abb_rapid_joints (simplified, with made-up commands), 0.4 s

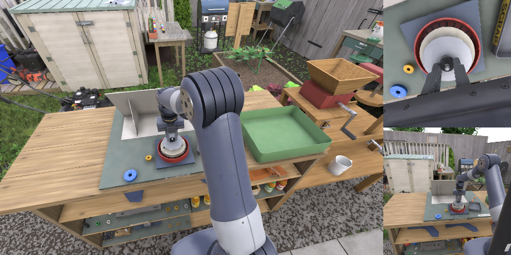R joints -13 40 76 0 64 13, 547 111 116, 0 0 -100, -1 -100 0, 25. Torso joints 531. Base. Camera 22 136 690, 70 -15 -70, -22 -98 0
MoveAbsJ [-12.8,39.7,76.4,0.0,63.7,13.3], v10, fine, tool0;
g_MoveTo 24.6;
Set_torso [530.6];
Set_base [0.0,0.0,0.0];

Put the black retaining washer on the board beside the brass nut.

MoveAbsJ [-14.2,37.3,74.5,0.0,68.0,14.6], v100, fine, tool0;
g_MoveTo 0.0;
Set_base [0.0,-0.2,0.0];
